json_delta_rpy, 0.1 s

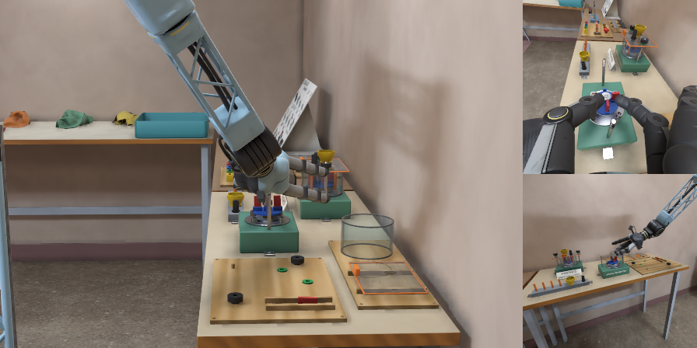R 520 -139 130, 38 80 -46, 91 -41 4, 17, tips 0 -21 176, 30 121 160, 0 19 178, -30 123 158. Camera 5 -1648 484, 31 93 -20, 95 -31 0

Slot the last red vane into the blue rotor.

{"arm": {"position": {"x": -1.3, "y": -6.2, "z": 13.1}, "rotation": {"roll": -1.7, "pitch": 0.9, "yaw": -5.9}}}
